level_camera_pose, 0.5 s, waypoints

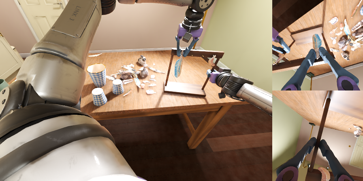R 403 339 517, 16 33 93, -98 0 17, 11. L 217 231 521, 3 98 17, -99 1 16, 10. Camera 481, 0 67 74, 100 0 0
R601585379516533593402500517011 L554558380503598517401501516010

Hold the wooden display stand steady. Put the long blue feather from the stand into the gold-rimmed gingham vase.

R601585379517533593402500518000 L554557379501600499401501516009
